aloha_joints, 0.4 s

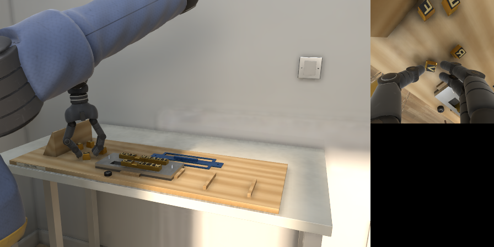R joints 112 9 -111 115 -69 11 -126, 609 82 49, 4 -6 -100, 76 -65 7, 34, tips 0 -29 176, 15 27 178, -15 28 178. Torso joints 628. Base. Camera -232 -723 447, 87 42 -26, 44 -90 1
[1.960, 0.162, -1.943, 2.007, -1.210, 0.199, -2.196, 0.22, 0.000, -0.029, 0.176, 0.015, 0.027, 0.178, -0.015, 0.028, 0.178, 0.628, 0.000, 0.000, 0.000]

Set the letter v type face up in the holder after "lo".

[1.959, 0.158, -1.942, 2.004, -1.211, 0.199, -2.195, 0.22, 0.000, -0.029, 0.176, 0.015, 0.028, 0.178, -0.015, 0.028, 0.178, 0.628, 0.000, 0.000, 0.000]
